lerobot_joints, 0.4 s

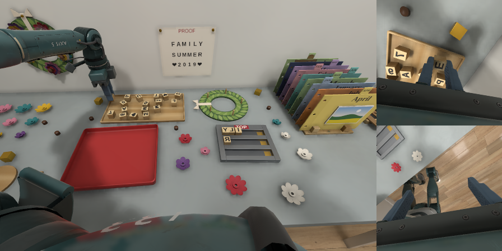R joints -6 131 38 112 -41 96 -139, 318 -269 1135, 0 0 -100, 0 -100 0, 110. L joints 106 61 -123 64 -74 77 -60, 506 513 847, 0 0 -100, 86 51 0, 23. Torso joints 308. Base. Head 21 46. Camera 105 29 1238, 65 25 -71, 36 -93 0
{"right_j1.pos": -5.5, "right_j2.pos": 131.3, "right_j3.pos": 37.7, "right_j4.pos": 111.8, "right_j5.pos": -40.9, "right_j6.pos": 96.3, "right_j7.pos": -138.9, "right_grip.pos": 100, "left_j1.pos": 105.9, "left_j2.pos": 60.6, "left_j3.pos": -122.7, "left_j4.pos": 64.1, "left_j5.pos": -74.3, "left_j6.pos": 76.8, "left_j7.pos": -60.2, "left_grip.pos": 21, "t1.pos": 308.3, "forward.pos": 0.0, "left.pos": 0.0, "turn_left.pos": 0.0, "pan.pos": 21.1, "tilt.pos": 45.6}

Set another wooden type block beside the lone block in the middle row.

{"right_j1.pos": -5.5, "right_j2.pos": 131.2, "right_j3.pos": 37.6, "right_j4.pos": 111.9, "right_j5.pos": -41.0, "right_j6.pos": 96.2, "right_j7.pos": -138.8, "right_grip.pos": 100, "left_j1.pos": 110.5, "left_j2.pos": 60.3, "left_j3.pos": -123.0, "left_j4.pos": 77.2, "left_j5.pos": -76.2, "left_j6.pos": 78.2, "left_j7.pos": -48.5, "left_grip.pos": 15, "t1.pos": 309.0, "forward.pos": -0.1, "left.pos": 0.1, "turn_left.pos": 0.0, "pan.pos": 20.9, "tilt.pos": 45.6}
